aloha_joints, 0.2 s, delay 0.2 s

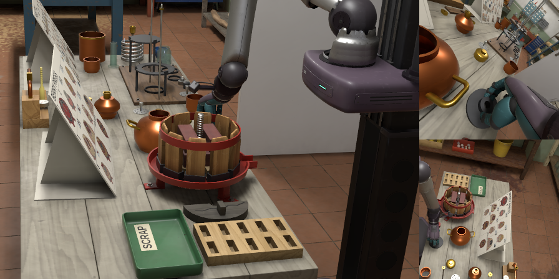R joints 55 66 16 118 42 -49 -14, 332 -297 23, 0 0 -100, 18 -98 0, 32, tips 15 22 125, 24 68 126, 6 68 126, -10 41 66, -21 39 60. Torso joints 773. Base. Camera 832 1543 799, -25 -89 -39, -97 24 6
[0.954, 1.156, 0.277, 2.060, 0.740, -0.848, -0.242, 0.33, 0.015, 0.022, 0.125, 0.024, 0.068, 0.126, 0.006, 0.068, 0.126, -0.010, 0.041, 0.066, -0.021, 0.039, 0.060, 0.773, 0.000, 0.000, 0.000]

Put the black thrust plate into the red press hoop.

[0.954, 1.157, 0.277, 2.060, 0.740, -0.848, -0.242, 0.13, 0.019, 0.062, 0.109, 0.021, 0.047, 0.119, 0.005, 0.051, 0.118, -0.010, 0.041, 0.063, -0.020, 0.039, 0.056, 0.773, 0.000, 0.000, 0.000]
